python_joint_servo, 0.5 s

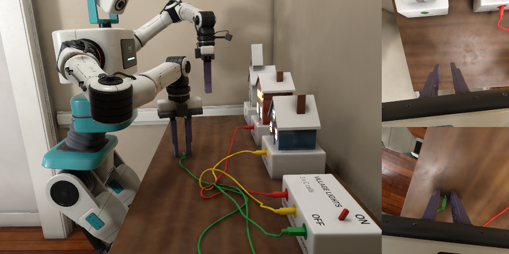R joints 65 58 -70 132 -101 98 -33, 331 -217 13, 0 0 -100, 97 26 0, 28. L joints 126 27 -115 104 -60 77 -109, 417 100 152, 0 0 -100, 7 -100 0, 28. Torso joints 282. Base. Camera 416 -1112 352, -6 96 -28, 100 5 -5
right.servo_j([1.137, 1.007, -1.225, 2.306, -1.758, 1.704, -0.582])
right.gripper.move(0.028)
left.servo_j([2.201, 0.465, -2.004, 1.816, -1.047, 1.347, -1.910])
left.gripper.move(0.028)
torso.move(0.282)
base.move(0.000, 0.000, 0.000)

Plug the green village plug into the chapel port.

right.servo_j([1.138, 1.007, -1.224, 2.307, -1.757, 1.705, -0.582])
right.gripper.move(0.000)
base.move(0.000, 0.000, 0.001)
